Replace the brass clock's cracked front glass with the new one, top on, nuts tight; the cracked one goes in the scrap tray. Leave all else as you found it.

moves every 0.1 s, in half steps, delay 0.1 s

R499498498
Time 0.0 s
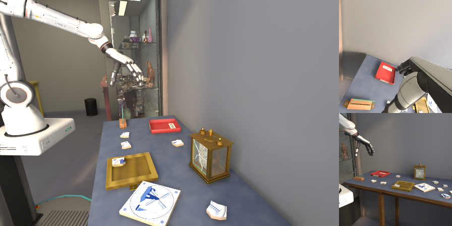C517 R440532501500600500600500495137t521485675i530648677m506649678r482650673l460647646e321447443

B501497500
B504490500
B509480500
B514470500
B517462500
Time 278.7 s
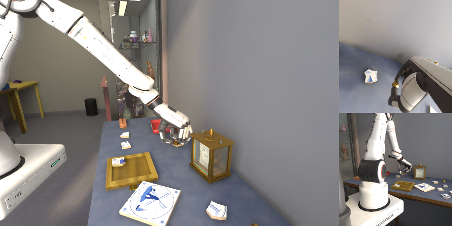C517 R507584421500600500600500492008t524545655i525586656m509562595r486559585l470557577e399456384

R502450493502470499500t501503499i501497499m500500501
R504452494502472499500m500501500
R502456493501474502500t501504499i501496499m500501499r500500499l500501499
R503458495501474502500m500501498r499501498l500501498
R503458495502474499500m500500497r499501497
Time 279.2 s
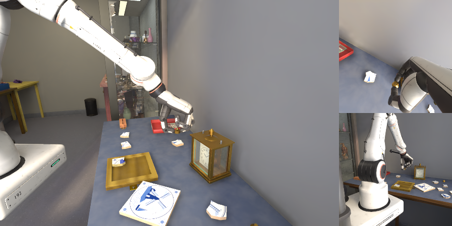C517 R509572420500600500599500516008t525545655i526585656m509563595r486559585l470557577e394454380

R504456494502474499500l500501498
R504454494500472500500m500500498
R504450492501468502500
R508448491503466501500
R514454485503464501500
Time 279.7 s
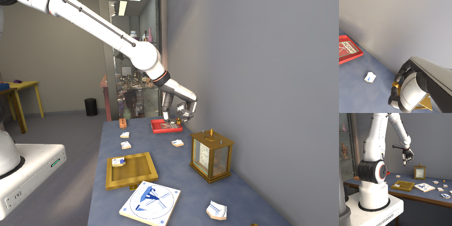C517 R510559418500600499590500544008t525545655i526585657m509563592r485560582l469559575e392452375

R520464478501464502500
R528476471503464501500
R535488467503462501500
R538496462502464499500
R541498459502464499500
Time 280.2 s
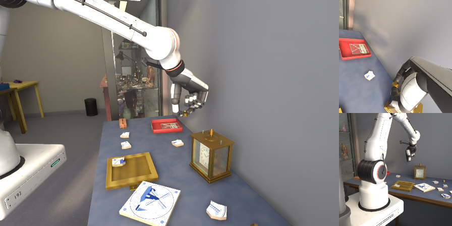C517 R518552412500600500569500572008t525545655i526585657m509563592r485560582l469559575e403457372

R541500459501464502500
R540502461501466502500
R535508467500470500500
R526512472500476500500
R517514482500482500500
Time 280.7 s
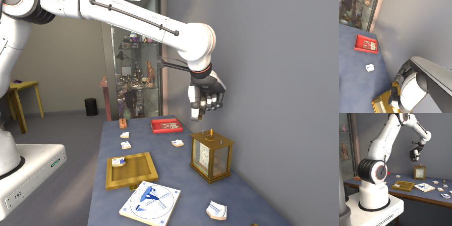C517 R528553403500600500545500589008t525545655i526585657m509563592r485560582l469559575e417466369

R509514489502490499500
R503510495500496500500
R499506498
R498502501500500500500t500503499i500497499
R497500499t500502499m500500502r500500501l501499501
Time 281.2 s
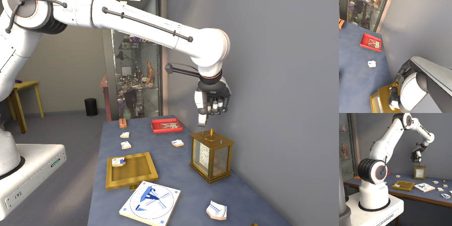C517 R531557400500600500537500593008t525545655i526585657m509563592r485560582l469559575e423471368

Rm500500503r500499502l501499502
Rm500499503
Ri500498499m500499503r500499502l501499502
hold
hold
R497502499
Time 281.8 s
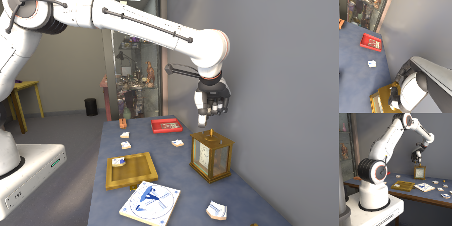C517 R531557400500600500537500593008t524545655i525585657m509562596r486559585l469557577e423471368

R499508498
R499514498
R499516498
R499516498
R499512498
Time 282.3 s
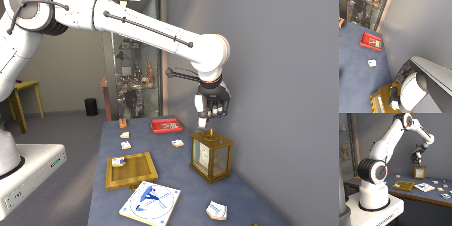C517 R531560400500600500537500593008t524545655i525585657m509562596r486559585l469557577e424472368

R497510499
R497506499
R497504499
R497502499
hold
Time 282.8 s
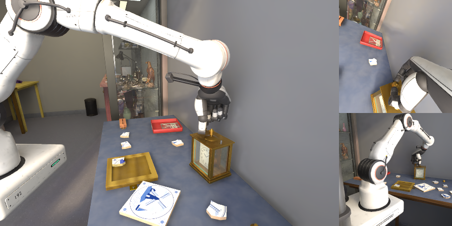C517 R531563400500600500537500593008t524545655i525585657m509562596r486559585l469557577e425472368

hold
hold
R497500499
R497504499
R497504499
R497502499500502500500
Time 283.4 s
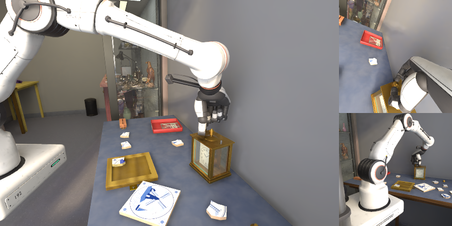C517 R531564400500600500537500593007t524545655i525586657m509562596r486559585l469557577e425473368

R497500499500516500500
R497500499500530500500
R497498499499534498500
R497498499499536498500
R497498499499536498500i500497499
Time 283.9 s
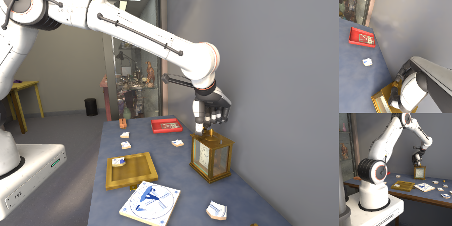C517 R531565400499600500559500581007t524545654i525585656m509562596r486559585l469557577e419467369

R497498497499536498500t501503499m500501499
R497498497499536498500i501496498m500501498r500501499l501501499
R497498499499538498500t501504499m500501497r500501498l500501498
R497498499499538498500r500501497l500501497
R497498497497536499500m500500498
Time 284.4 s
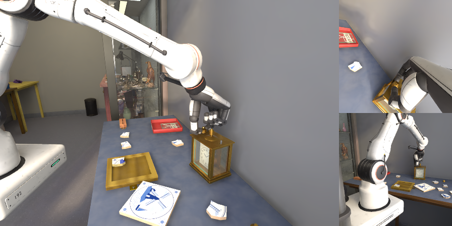C517 R531565400500600501581500559007t524546654i526585656m509563594r486559584l469558576e413463370

R497500497497536499500r500501498
R497498499497536499500
R497498497498536501500
R497498497500536500500
R497498497499536498500
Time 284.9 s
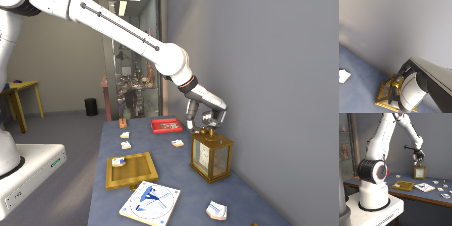C517 R531565399499600501596501528007t524546654i526585656m509563592r486560582l469558574e407459373

R497498499497536499500
R496500499498536501500
R497498497497534499500
R497498497497522499500
R497498499
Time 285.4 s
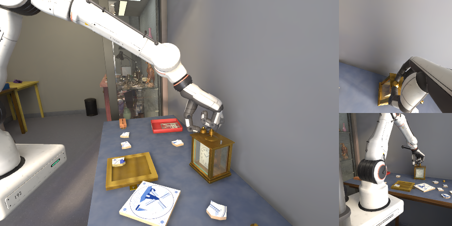C517 R531565399500600500600500495007t525546654i526585656m509563592r486560582l469558574e405458377

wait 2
Rt500502499i500498499
Rt500500499i500499500
R497496497t500499500i500501500
Rt500498500i500502500
Rt500498500i500502499
R499498498t500497500i500503500
Rt500499500i500501500
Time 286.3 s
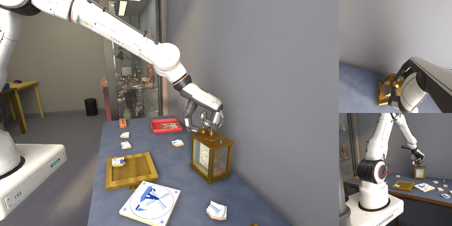C517 R531564399500600499600500494010t524544654i525588656m509563592r486560582l469558574e405458377

R497494499t500496500i499505500m500499504r500499503l500499502
R497488499m500499508r500497505l501497504
R499478496i499504500m500500509r500496506l501497505
R500472494m500500508r500497505l502497504
R504468480r500498504l501500502
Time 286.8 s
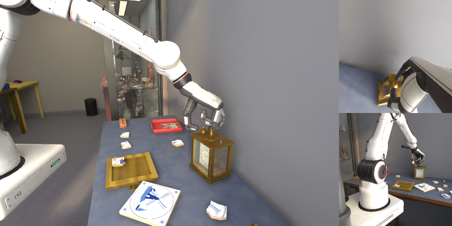C517 R531561399500600500600500494017t524540654i524593656m509562601r486557587l469555579e404458377

R508472461500498500500m500500503r500500503l501500503
R514478440502496499500r500500503
R519486424502494499500r500501502l500500502
R522492410500494500500r500501502l500500502
R524496403500494500500r500501502l500501502
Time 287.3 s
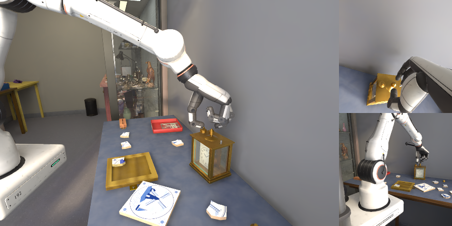C517 R534556387500600500600500497018t524539654i524594656m509562605r486556592l470555582e404457373

R525498399500494500500
R525496399500494500500
R523498399500494500500
R525498399499494498500
R524502403499494498500
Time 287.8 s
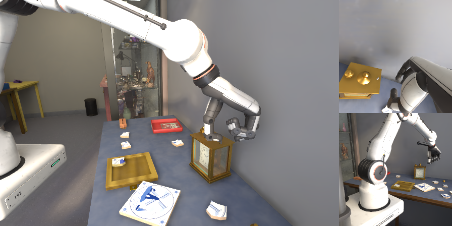C517 R541556360499600500600501503018t524539654i524594656m509562605r486557594l470555584e411461363

R523506406499494498500
R519518418499494498500
R515534432499494498500
R511558452500494500500
R509576465499494498500
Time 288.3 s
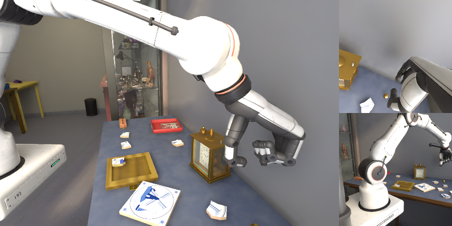C517 R548560336500600500600500510018t524539654i524594656m509562605r486557594l470555584e419469353

R504588475499494498500
R501590485499496498500
R501584489499496498500
R499566492499496498500
R500546494
